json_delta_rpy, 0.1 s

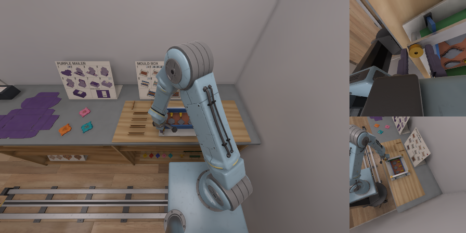R 374 265 94, 0 0 -100, 97 -25 0, 33. Base. Head 0 54. Camera 13 184 741, 59 0 -81, 0 -100 0

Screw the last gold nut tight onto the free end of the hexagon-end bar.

{"arm": {"position": {"x": 0.9, "y": -3.3, "z": 0.3}, "rotation": {"roll": 0.0, "pitch": -0.1, "yaw": 11.9}}}
